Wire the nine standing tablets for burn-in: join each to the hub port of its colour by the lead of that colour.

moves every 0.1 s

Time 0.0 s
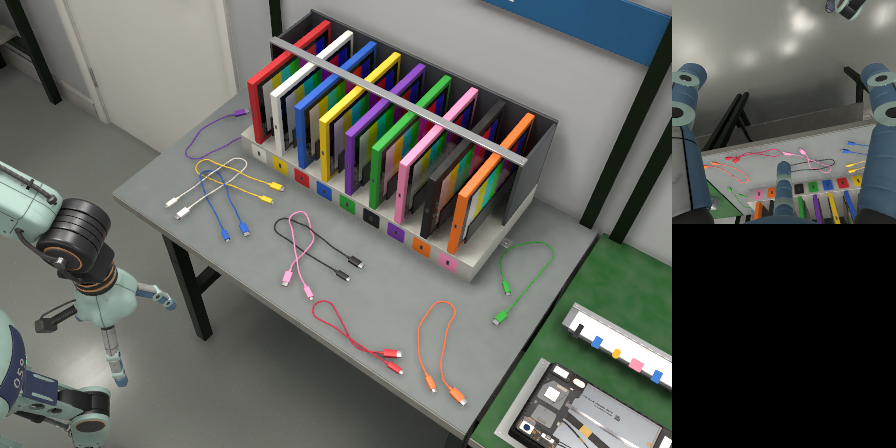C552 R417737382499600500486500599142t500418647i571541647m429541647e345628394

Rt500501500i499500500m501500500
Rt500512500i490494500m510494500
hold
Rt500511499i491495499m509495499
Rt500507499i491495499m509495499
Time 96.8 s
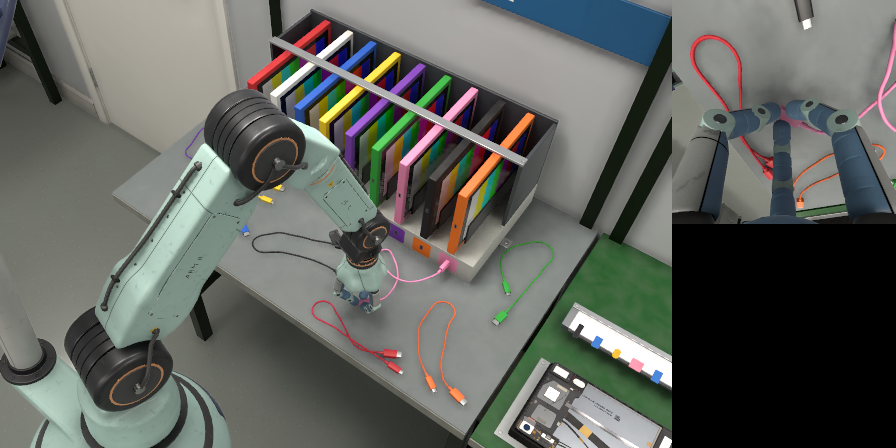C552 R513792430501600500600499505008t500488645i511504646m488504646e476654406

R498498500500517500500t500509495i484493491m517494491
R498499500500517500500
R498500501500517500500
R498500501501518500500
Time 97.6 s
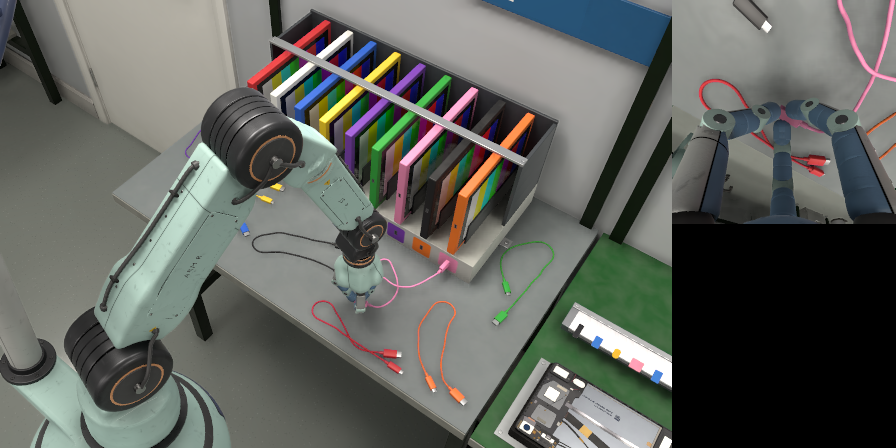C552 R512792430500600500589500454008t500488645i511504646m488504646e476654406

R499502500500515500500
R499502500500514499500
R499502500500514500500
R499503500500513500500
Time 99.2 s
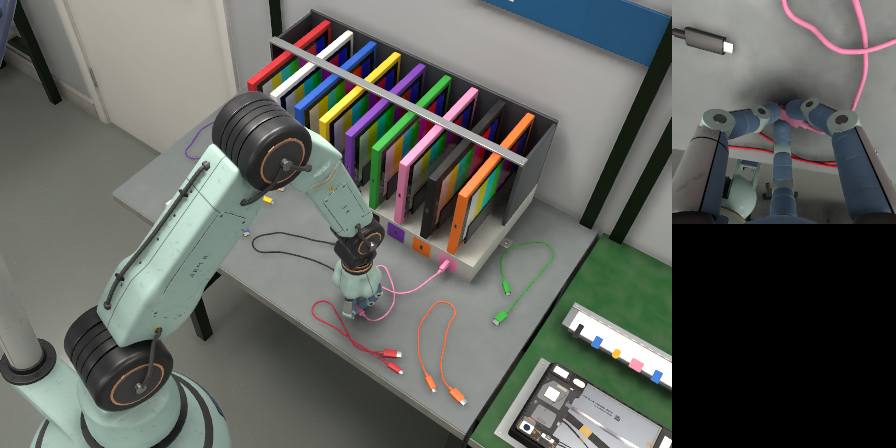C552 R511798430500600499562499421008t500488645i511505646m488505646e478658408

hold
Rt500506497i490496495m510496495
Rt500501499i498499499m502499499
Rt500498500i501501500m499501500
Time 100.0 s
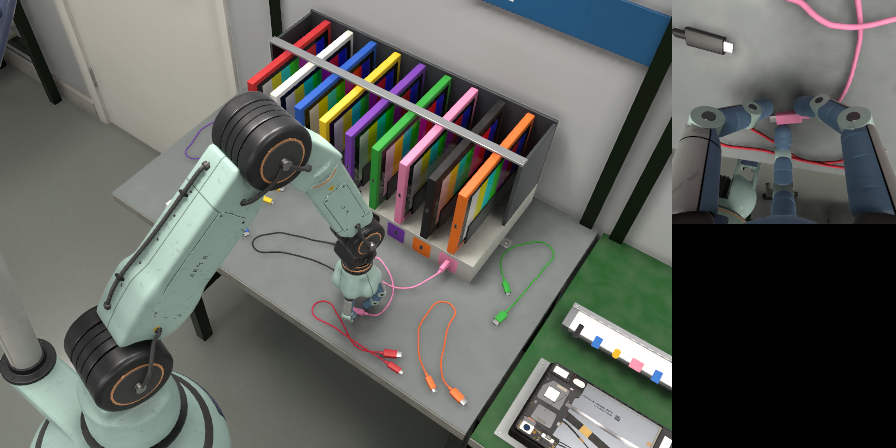C552 R511798430500600499562499421027t500479646i520510646m481510646e478658408

Ri503503500
Rt500498501
hold
R500498500
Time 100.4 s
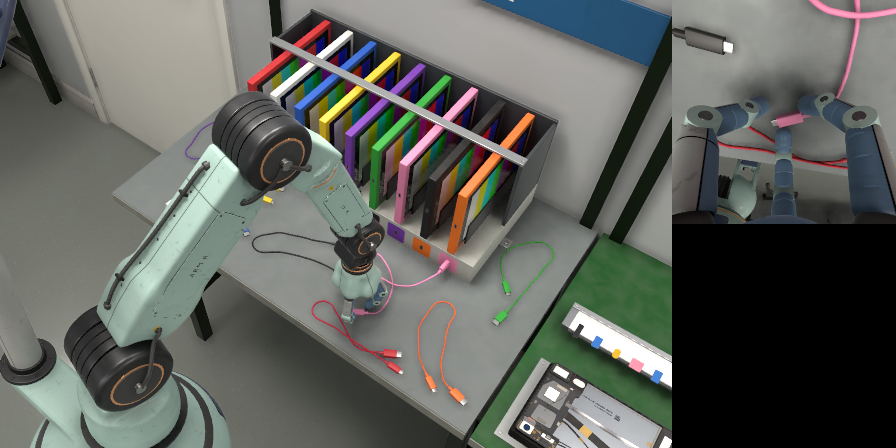C552 R511798430500600499562499421032t500476646i521512646m479512646e478658408

R500496500
R500492500
R500485500
R500484500
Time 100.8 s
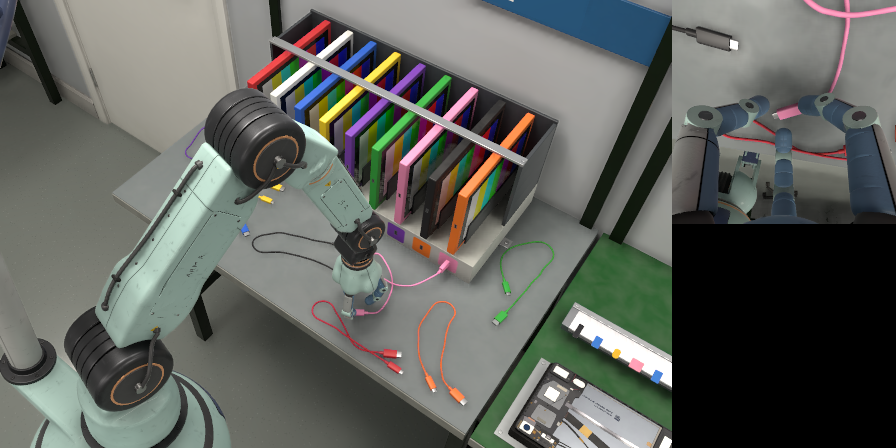C552 R511793430501600499562499421032t500476647i521512646m479512646e476655407

R500490500
hold
hold
R502495500500498502500t500504500i497499500m503499500
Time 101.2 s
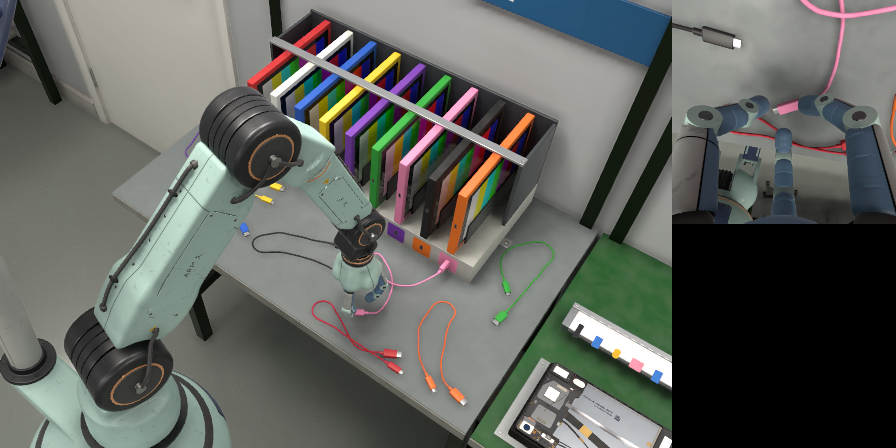C552 R511792430500600499562499422032t500476647i521512646m479512646e475654406

R505489500500495505500t500505500i492496500m508496500
R508488501500492508500t500505500i496498500m504498500
R509491500501489511500t500505500i496498500m504498500
R509494500502488513500t500505500i497498500m504498500
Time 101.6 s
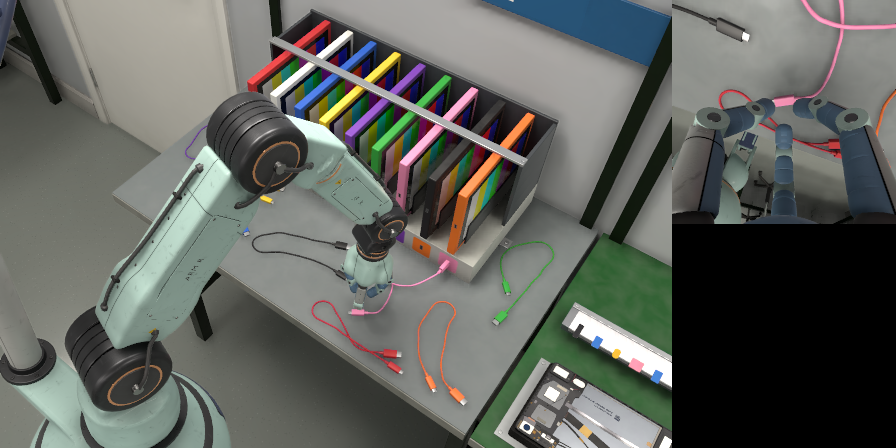C552 R514787430487599499572509431020t500482647i516509646m484509646e478654404

R509497500503488513500t500503498i496497498m504497498
R508500499504489513500t500502500i498498500m502499500
R508500498505489513500t500504498i495497497m505497497
R507501498505489512500t500509497i490494495m510494495
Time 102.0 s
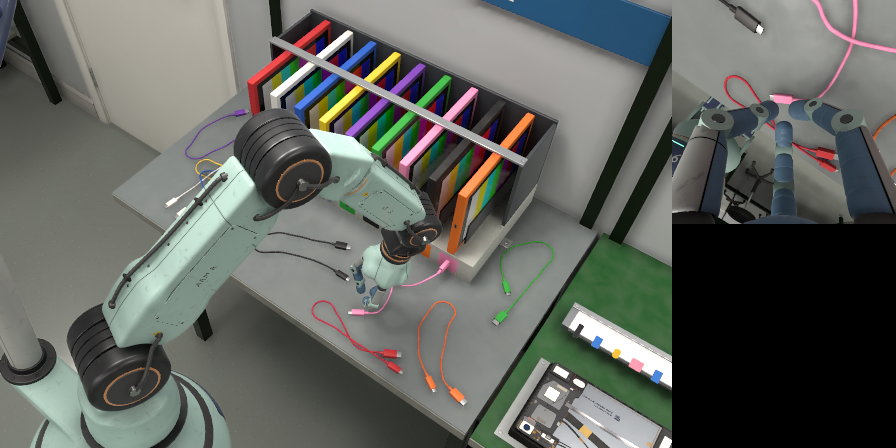C552 R517786430468595502579528445010t500487645i511506645m489506645e485660403

R507501498506488512500t500501500i499500500m501499500
R507501498507489512500t500503499i496498498m504498498
R507501497507489512500t500495503i505504504m495503504
R506502497507489512500t500496502i504503503
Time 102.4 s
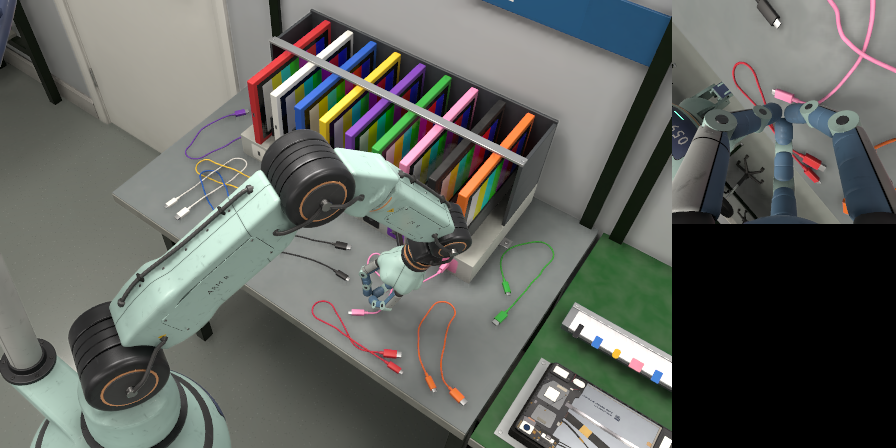C552 R519786429451587504580547463006t500488646i509505645m491505645e493669402

R506502497507490512500m495503503
R505501497508490511500
R505501496509489511500
R504502496508490511500
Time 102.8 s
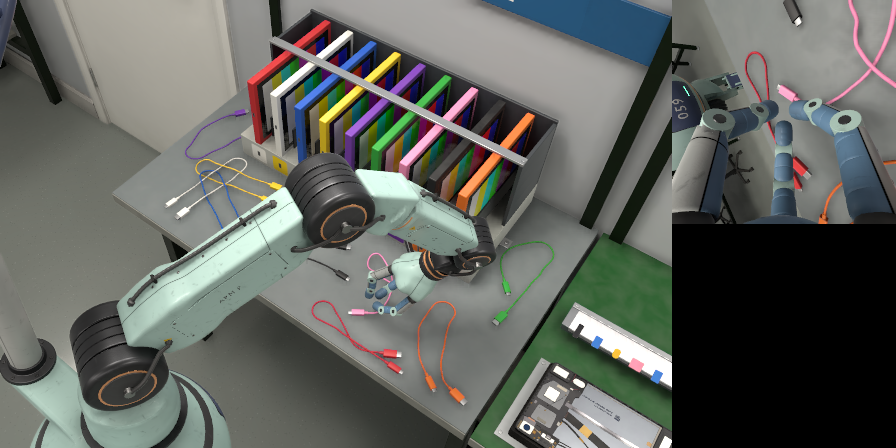C552 R521786428436577505575564482013t500485647i512507647m487507647e500679401

R504502497508490511500
R503501497507492509500
R502503498505495506500
R500512499
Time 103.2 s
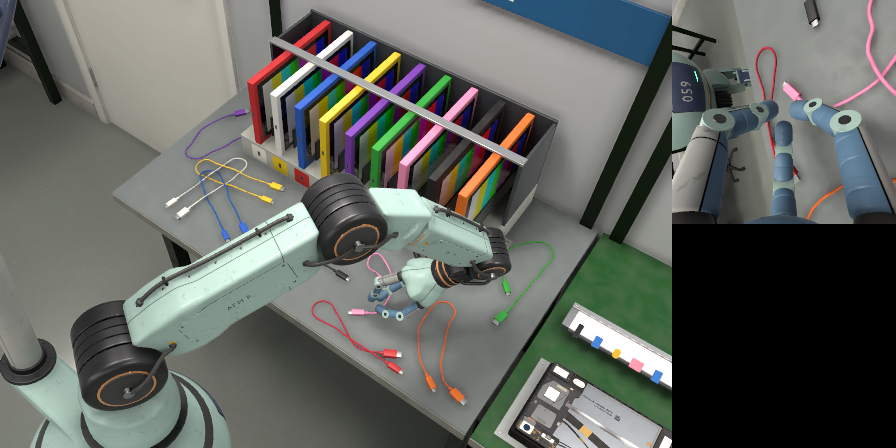C552 R522787427427568505568573495013t500485647i512507647m487507647e505689400

R499520500
R499520500500500500500
R499513500
R499506500
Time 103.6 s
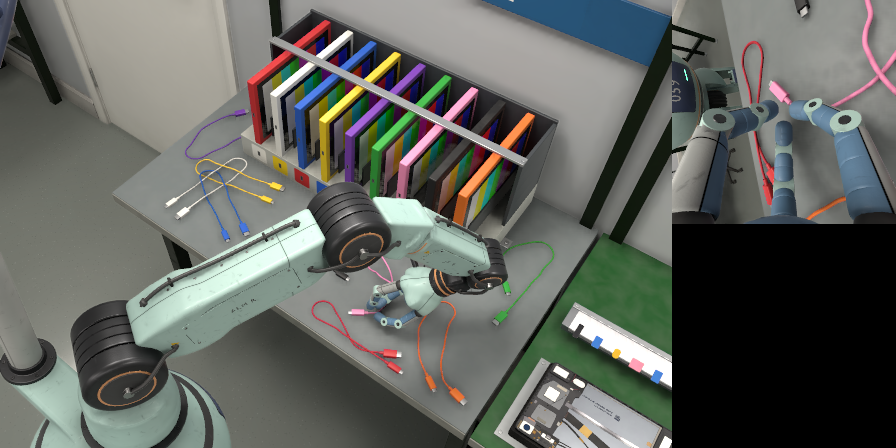C552 R522794427427568505568573496013t500485647i512507647m487507647e506694401

hold
hold
Rt500496500
hold
hold
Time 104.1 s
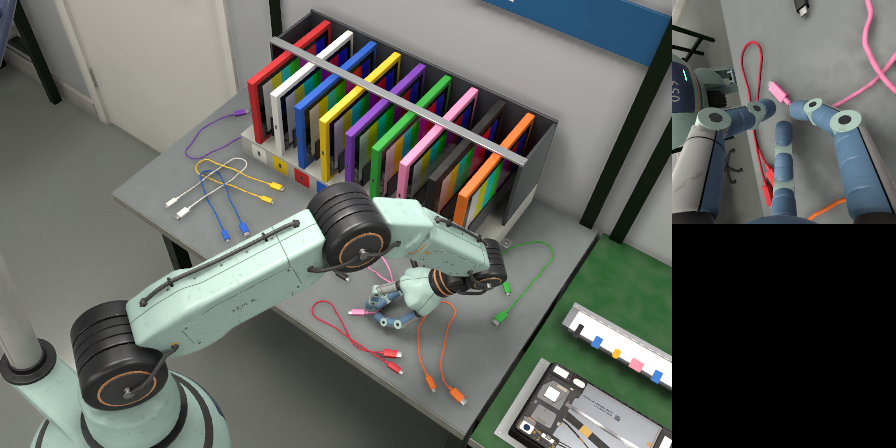C552 R522795427427568505568573495015t500482647i512507647m487507647e506694401

hold
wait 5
R499500501500499500500
R497501502
R495501502500498500500
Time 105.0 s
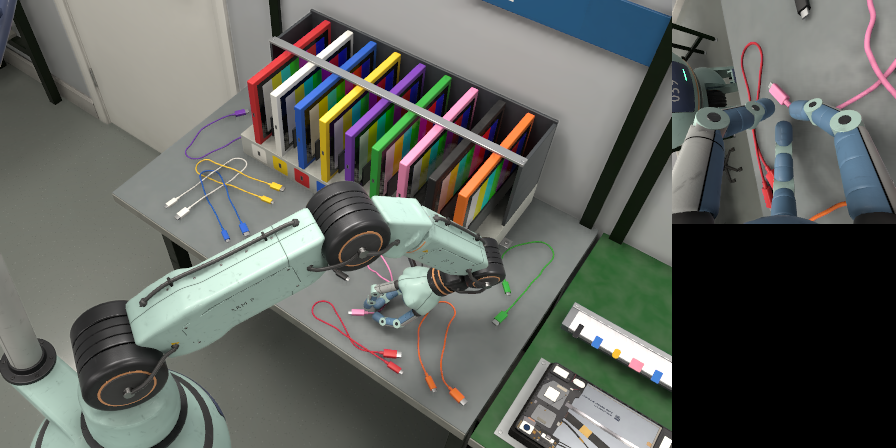C552 R521795427427568504568573496016t500481647i512507647m487507647e506694401

R494501501500498500500
R495500501500498500500
R495501502
R495502501
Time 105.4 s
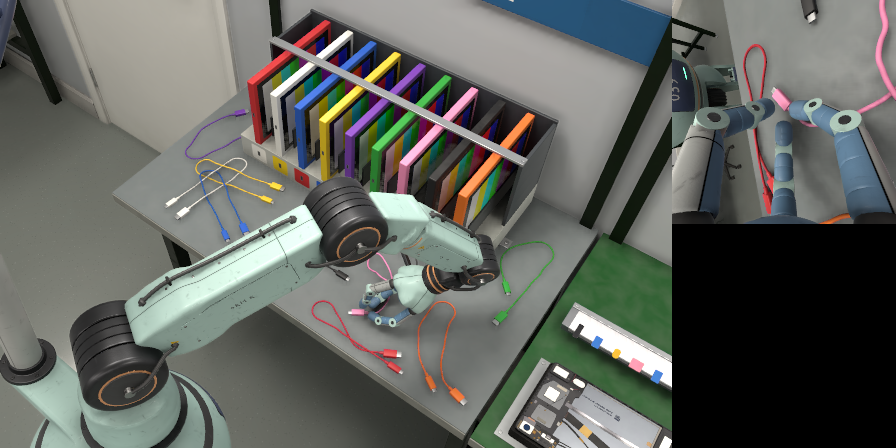C552 R518795428427568502568573498016t500481647i512507647m487507647e505693403

R494502500
R495502500
R496503500
R497504501
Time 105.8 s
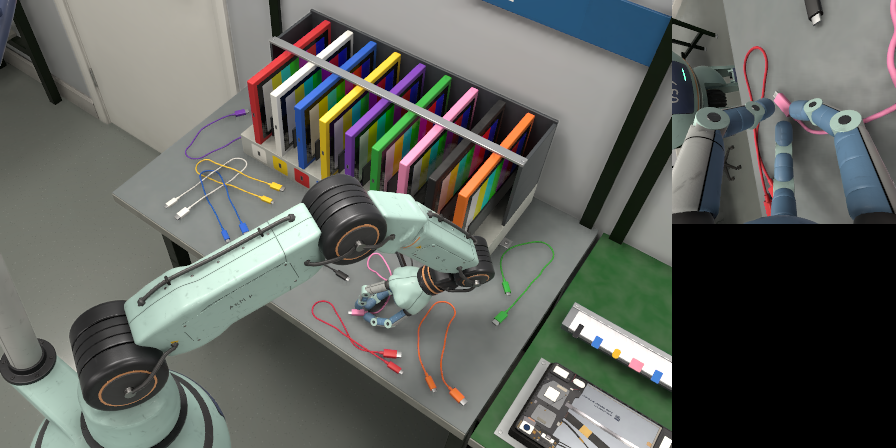C552 R516796428427568502568573498016t500481647i512507647m487507647e505693403

R498504501
R499503500
R500502500
R501502500
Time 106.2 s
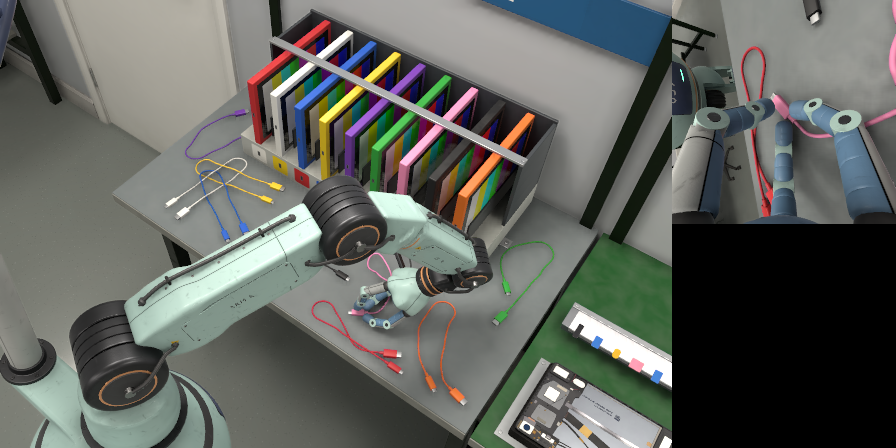C552 R516797428427568502568573498015t500481647i512507647m487507647e505693403

R501503500
R500503500
R500503500
R500500500
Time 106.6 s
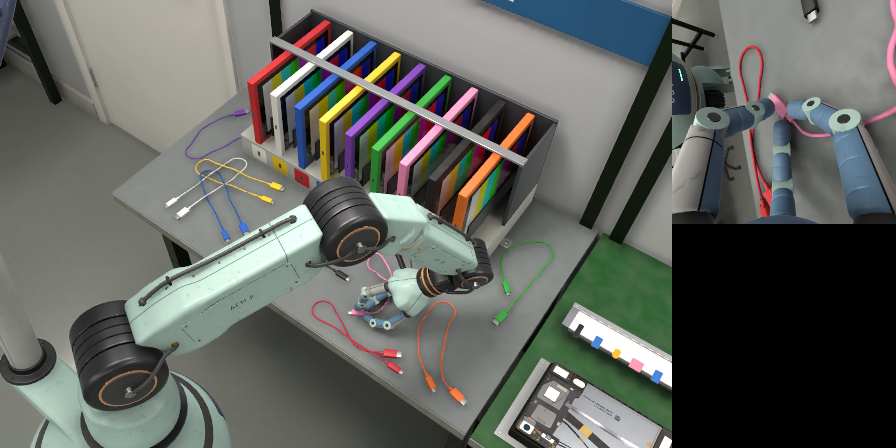C552 R516798428427568502568573498014t500481647i512505646m487505646e505694403

hold
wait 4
R500501500t500505500i496499500m505499500
R500502500
R501502500t500505500i496499500
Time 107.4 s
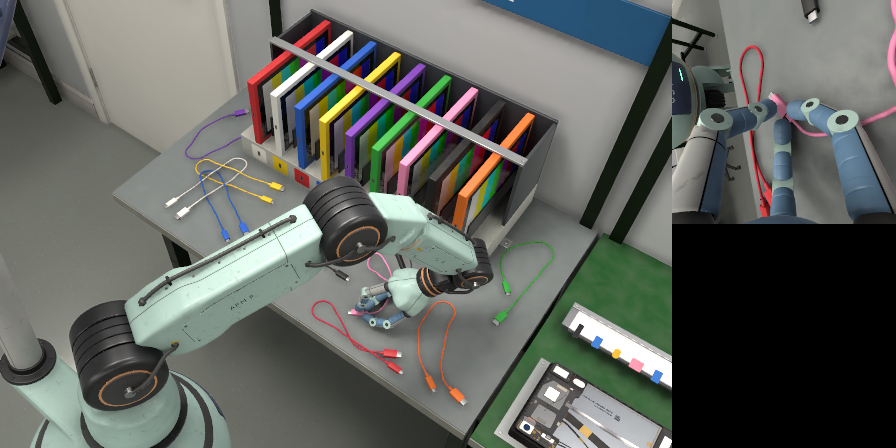C552 R516798428427568502568573498009t500485647i511504646m489504647e505694403

R501502500t500505500i500502500m500502500
R500502500t500505500
Rt500505500
Rt500505500
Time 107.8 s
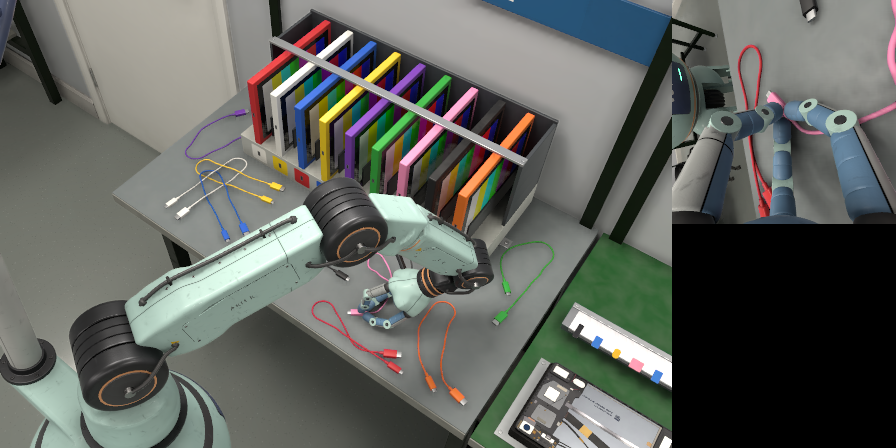C552 R517798428427568502568573498004t500491647i510504646m490503646e505694403

Rt500505500
Rt500506497i492498497m508498497
Rt500512492i484493491m516493491
Rt500507495i490496495m511496495
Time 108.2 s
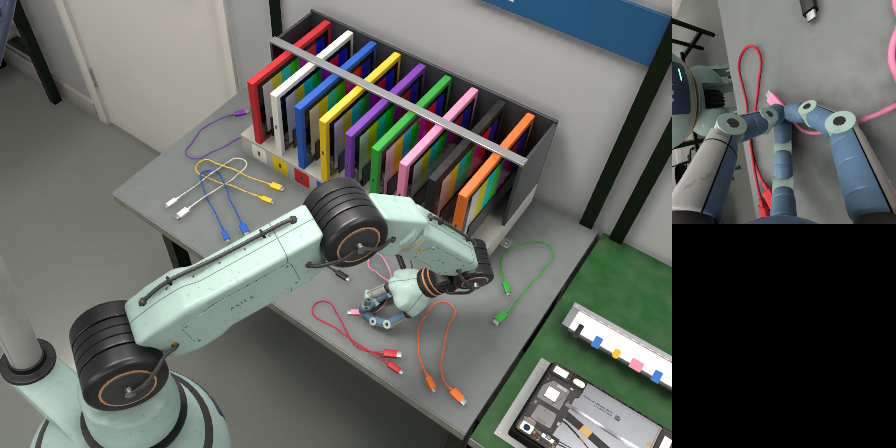C552 R517798428427568502568573498000t500494646i508503645m492503645e505694403

R500501500t500504498i494498498m506498498
hold
Ri495498498m505498498
Rt500505497m505498497
R500499500i494498497
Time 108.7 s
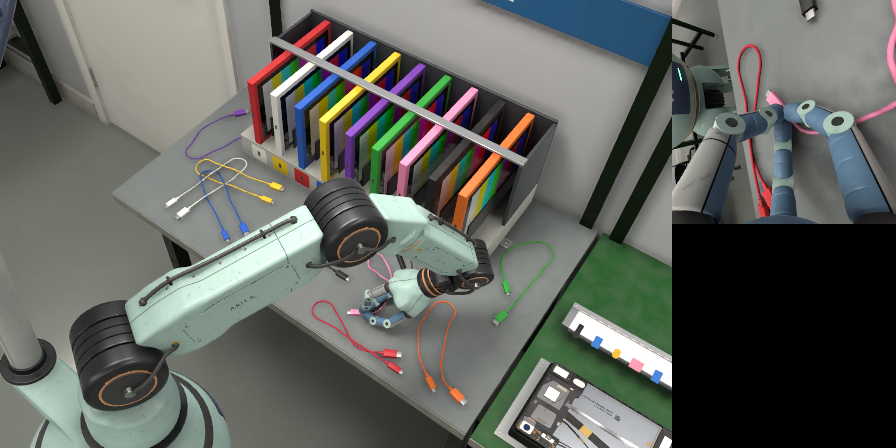C552 R517798428427568502568573498000t500494646i508503645m493503645e505695403

R500496500
R499491500
R499487500t500505498
R500483500
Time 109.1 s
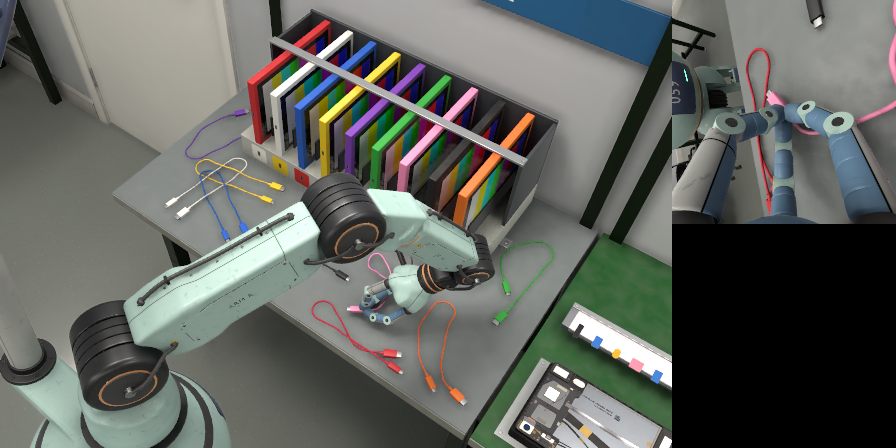C552 R516794428427568502568573498000t500494646i507504645m493504645e505692403

R500482500
R500488500
hold
Ri495497497
hold
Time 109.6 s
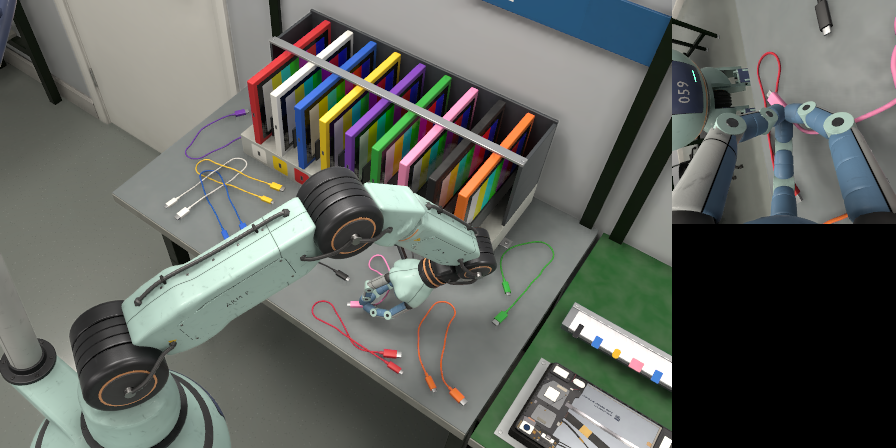C552 R516790428427568502568573498000t500494646i507504646m493504645e503688403

hold
hold
hold
R501499500
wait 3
R500496500
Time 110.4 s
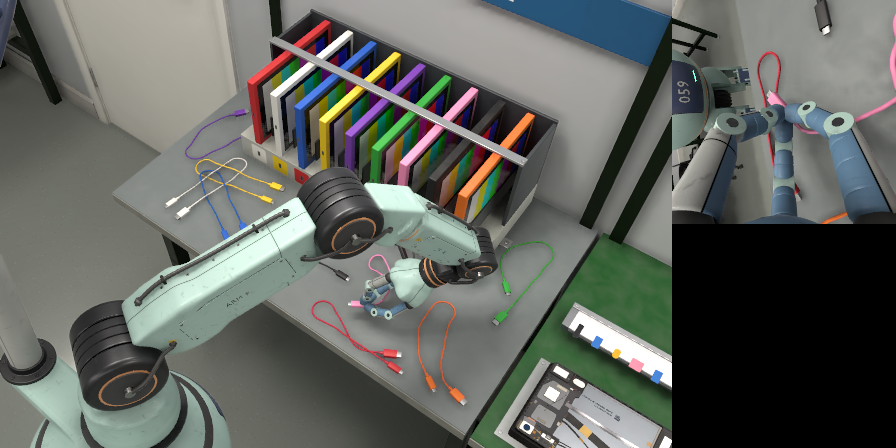C552 R517790428427568502568573498000t500494646i507504646m493504645e504688403

R499492500
R497491501499504499500
R494491502498509498500
R491489501497513497500
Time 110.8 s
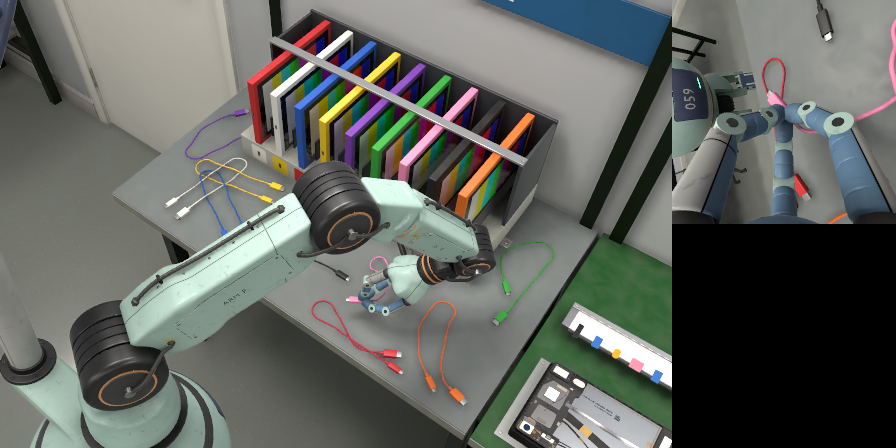C552 R515786429428569506569572492000t500494646i507504646m493504645e502683402

R489487501497515496500
R488486502497517495500
R488486502496517495500
R488486502496517496500
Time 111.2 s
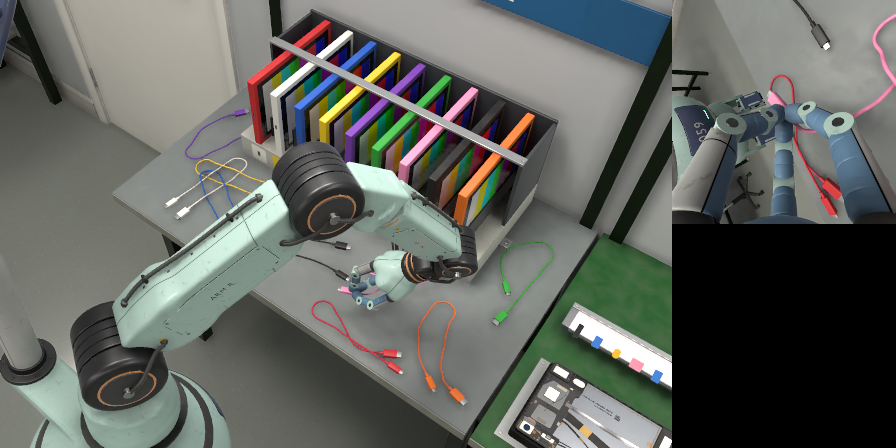C552 R510781430436575518569566472000t500494646i507504646m493504645e495669398

R489486502496517496500
R489485502496516495500
R488485502495516494500
R488484502495516494500
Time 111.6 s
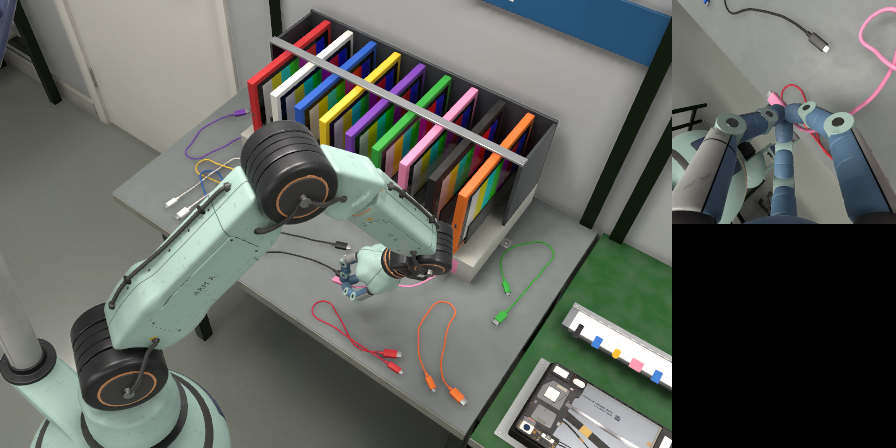C552 R506775431448581528564558450000t500494646i507504646m493504645e486657395

R489485502495516494500
R490486503495516494500
R490487503495516493500t500506497i494496497m506496497
R491489503495515493500i493496496m507496496
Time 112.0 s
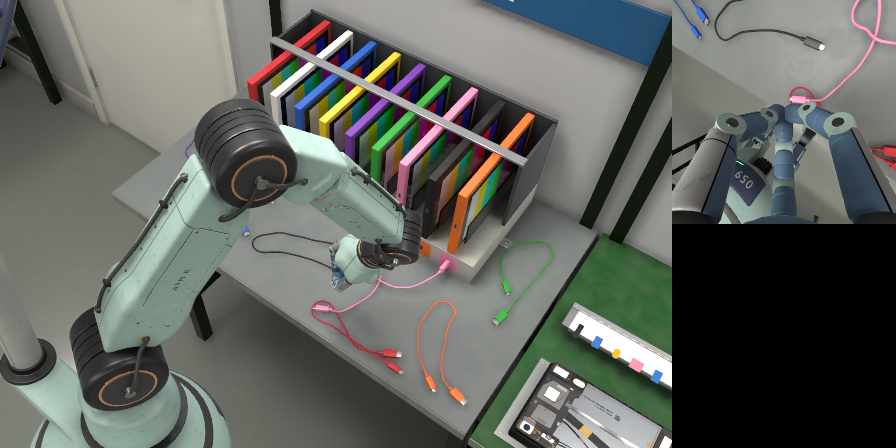C552 R502769432464588532555548432000t500494646i507504646m493504645e474646392

R492490504495515493500t500507496i492495495m508495495
R494492505496515492500t500505497i495497497m506497497
R495494506497515491500t500503499i498498499m502498499
R497496508497515491500
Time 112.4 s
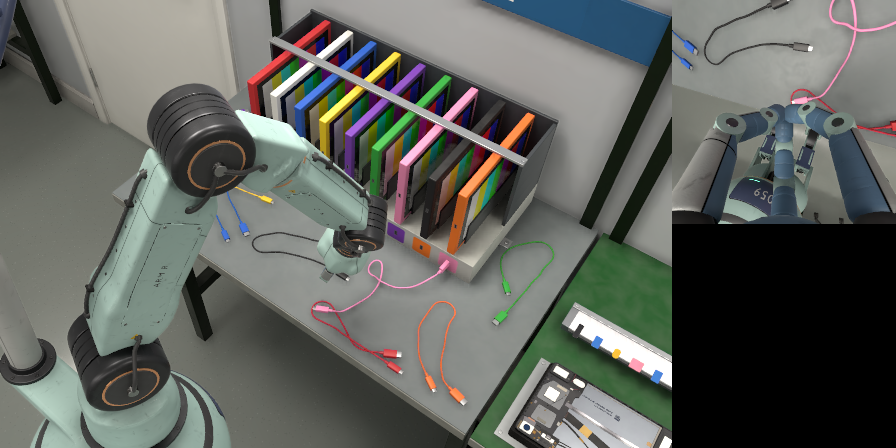C552 R499766434482593532543537418000t500494646i507504646m493504646e463639390

R499497509497515491500
R501498510498515491500
R502499512499515490500m503498498
R503500512500514489500
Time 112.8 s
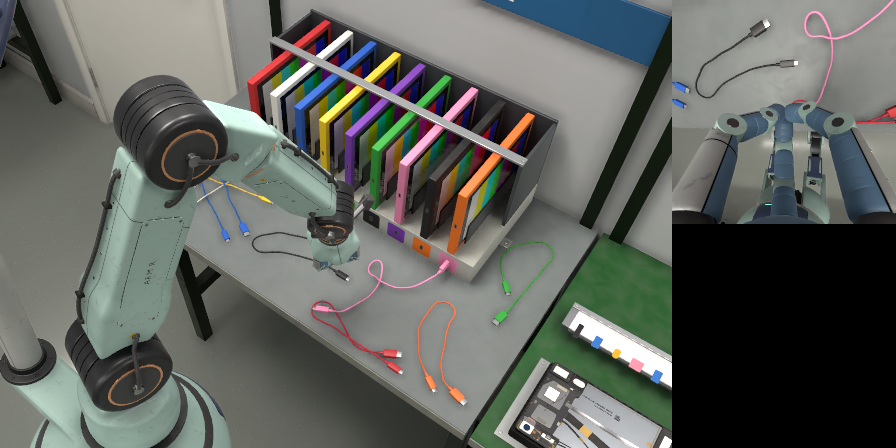C552 R500765438503595531527529408000t500494647i507504646m493504646e455635390

R504500513502514489500
R505500513503514489500
R505501513503514489500
R505501513504513489500
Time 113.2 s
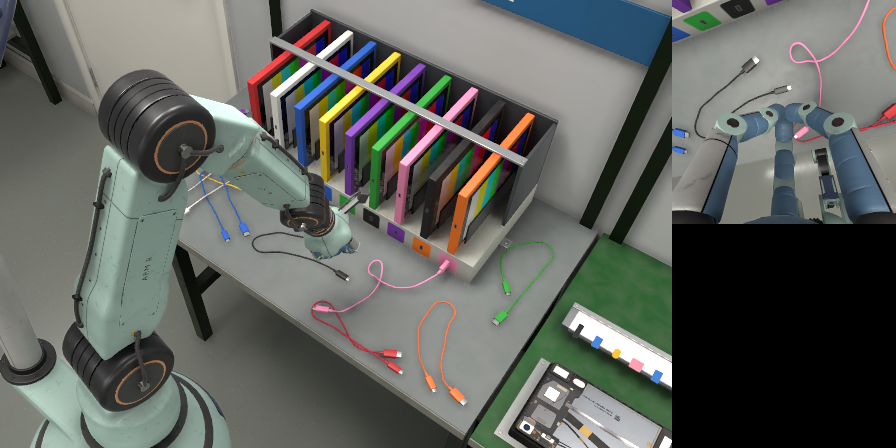C552 R503765444526592531512529405000t500494647i507504646m493504646e452635392

R505502512505513489500
R506502512506513489500
R506503512507512489500
R505504509507512488500
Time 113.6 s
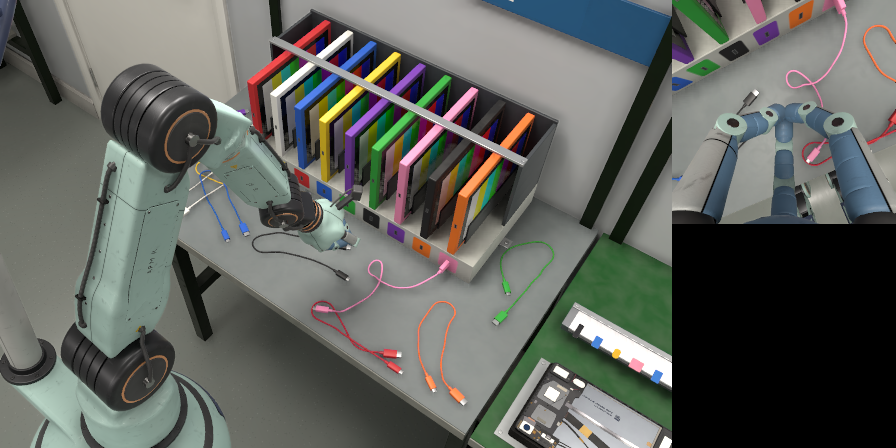C552 R506766449546583531499535406000t500494647i507504646m493504646e452637398

R505504509508511488500m503498499
R505504508509510488500
R505504508510510488500
R505504507511509488500
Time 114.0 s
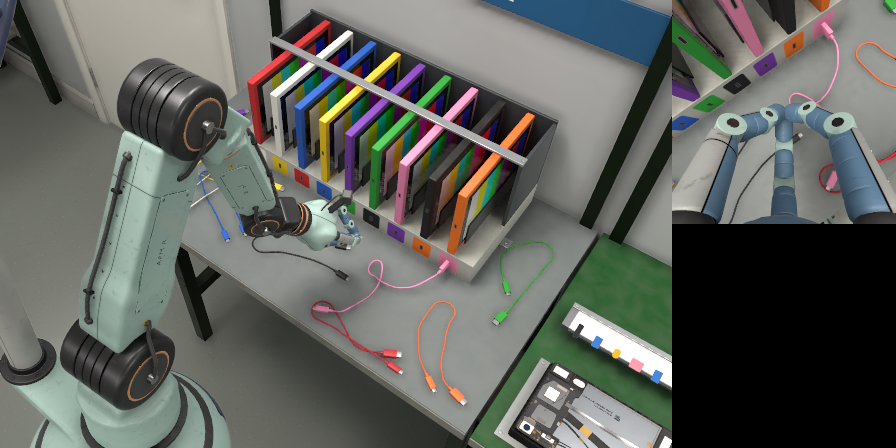C552 R509767452565569532492548413000t500494647i507504646m493504646e453642407

R505504507511508489500i497498498
R505504506510506491500
R504503504507505492500
R503500503500503490500
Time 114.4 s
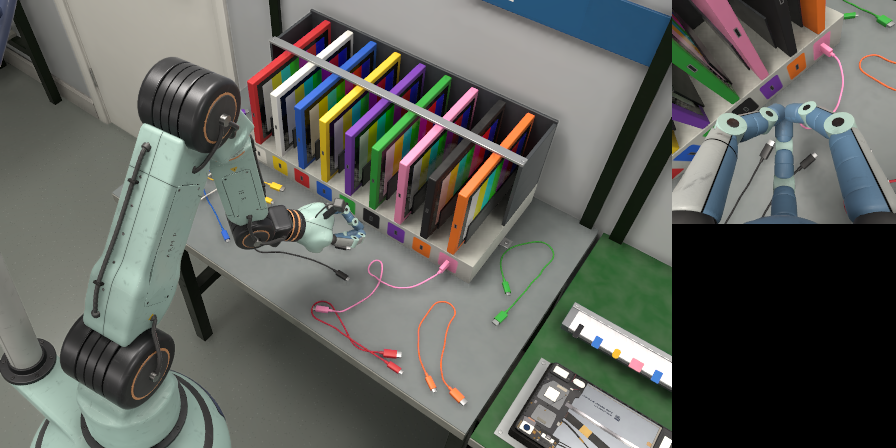C552 R511768455577555534491561421000t500494647i507505646m493504646e456649416

R503498504493501487500
R503497504489500485500
R503498503488500485500
R504497503489500485500
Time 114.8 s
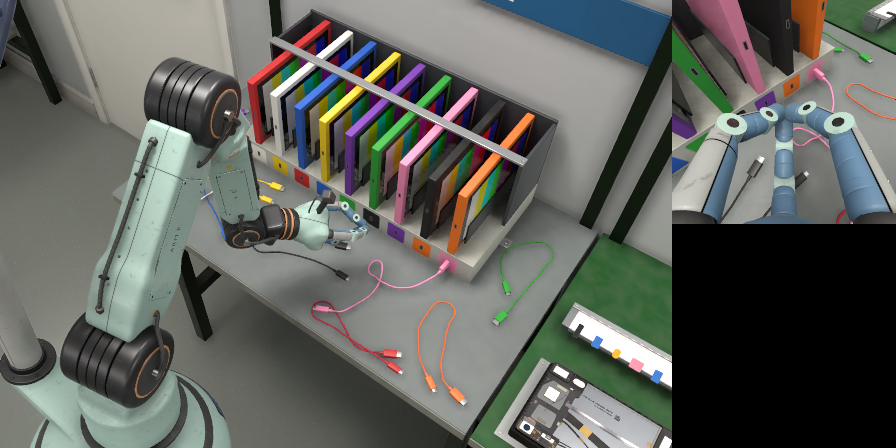C552 R513767456587542527502551414000t500494647i507505646m493504646e455655424

R503497503489500485500
R503497503489501486500
R503497503489500485500
R504497503489500485500
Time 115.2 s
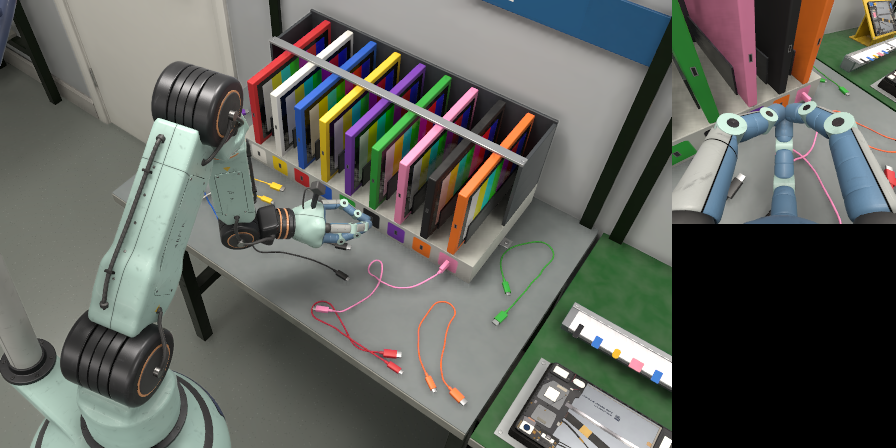C552 R515765457594525521512534407000t500494647i507505646m493504646e454663431

R504498503489500485500
R504498503489500485500
R504497503489500486500
R504497503490500486500
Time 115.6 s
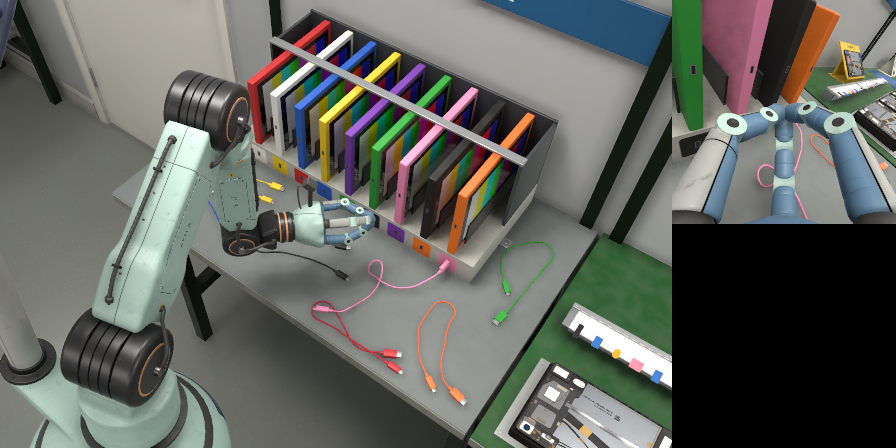C552 R517763459598508519517515403000t500494647i507505646m493504646e455672438

R505498504491500486500
R509502510494500491500
R513504515
R511503514
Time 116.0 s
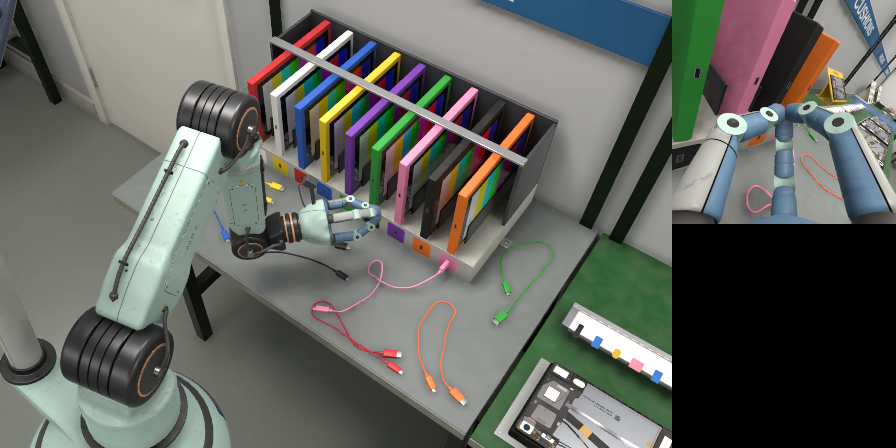C552 R521763463598496518518503402000t500494647i507505646m493504646e458679441

R507502509
R503500505
R501500501
R500500500
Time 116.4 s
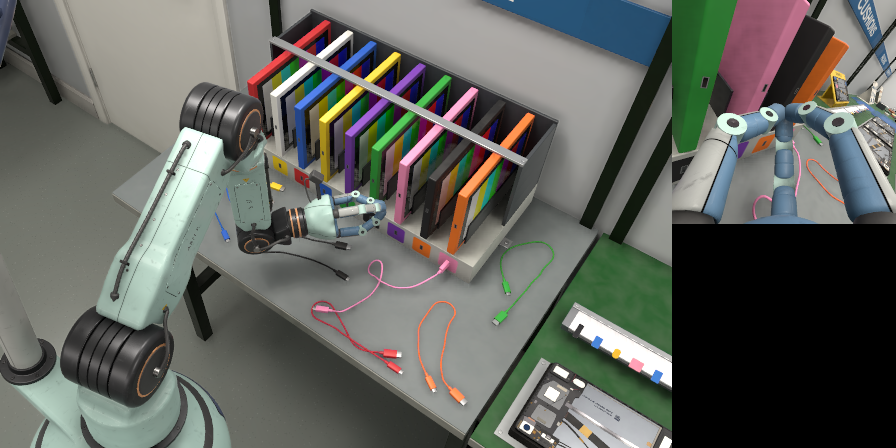C552 R523763465598496519519503402000t500494647i507505646m493504646e459680441

hold
R500500500499500500500
R499501499497499501500t500498499i501500499m499500499
R497501498493497501500t500489500i508504501m492504500
R495502496489495501500t500485500i513507501m487507501
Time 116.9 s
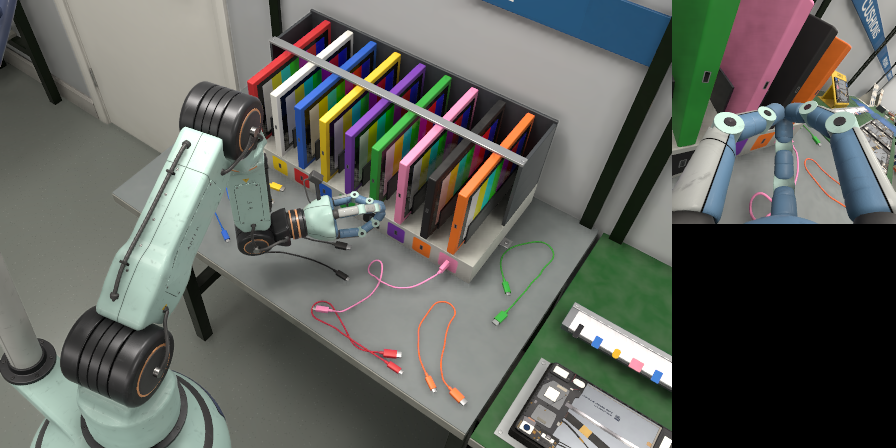C552 R522764465598498521521498402004t500490646i509505645m491505646e459679440

R495503496485493502500t500485500i512507501m488507501
R495503496483493502500
R494503496483492502500
R494503497483492502500
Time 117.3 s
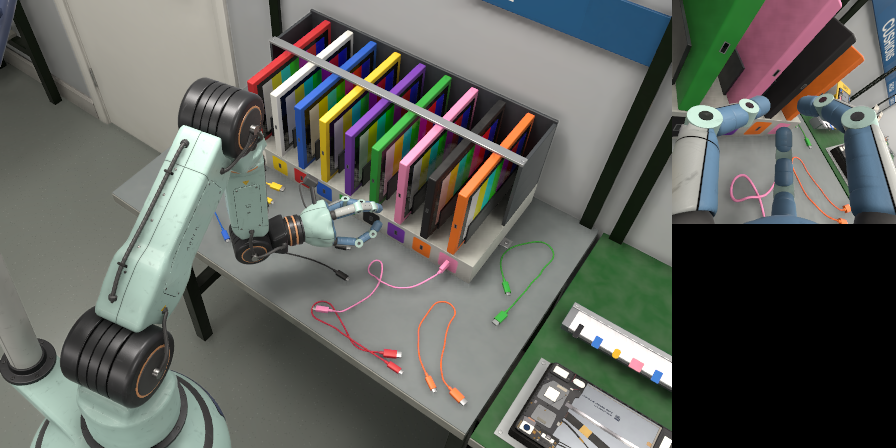C552 R519765464595507531531476408031t500476646i520512646m480512647e460675437

R495503497483492502500
R496504497484492502500
R496504497484491502500
R496503498484491502500
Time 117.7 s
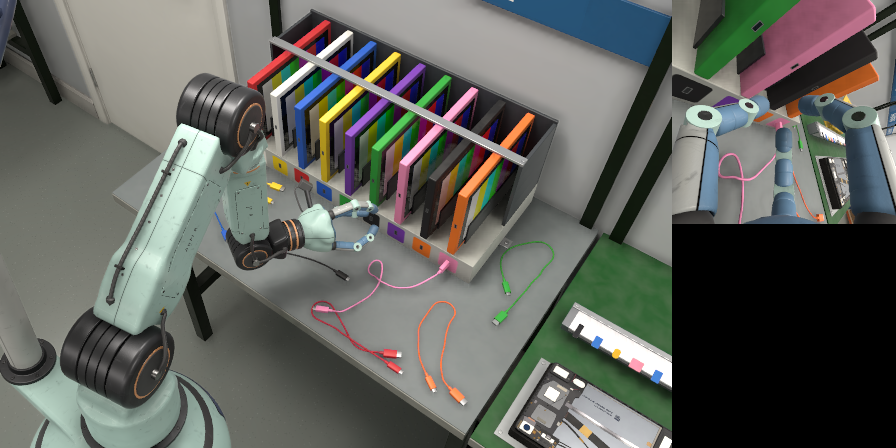C552 R517767463590518539543456421032t500476646i521512646m479512647e461669433

R496503498484491501500
R496503498484491501500
R496504497484491501500
R496503497484490501500
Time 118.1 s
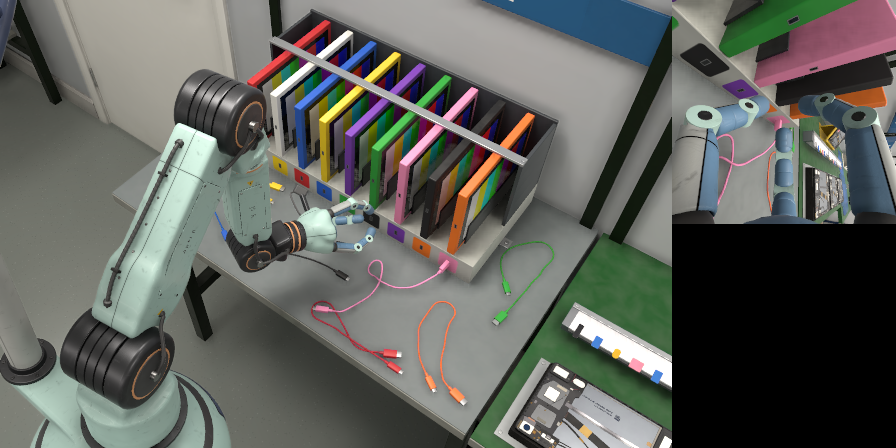C552 R515769462584529545553440441032t500476646i521512646m479512647e462664428

R495504496484490501500
R496503496485490500500
R495504496485489500500
R495504496485489500500
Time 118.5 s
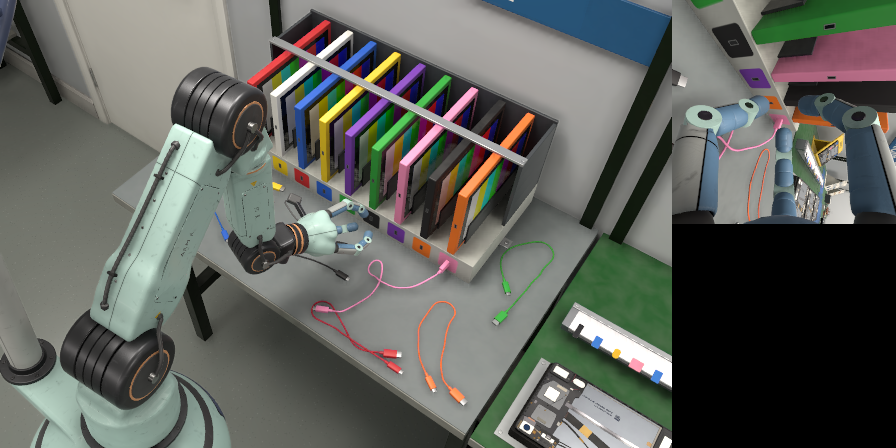C552 R513771460576541550561429465032t500476646i521512646m479512647e463659423

R496504496485490500500
R496504495485489500500
R496503495485489500500
R495504495485489500500
